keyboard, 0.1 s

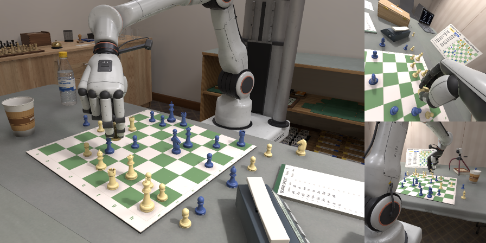R -168 318 710, 0 100 1, 11 1 -99, 7, tips 21 51 176, 34 78 178, 9 80 178, -15 60 80, -31 60 73. Base. Camera 415, 1 38 92, 100 -2 0

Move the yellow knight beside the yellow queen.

> d19 s8 q3 x7
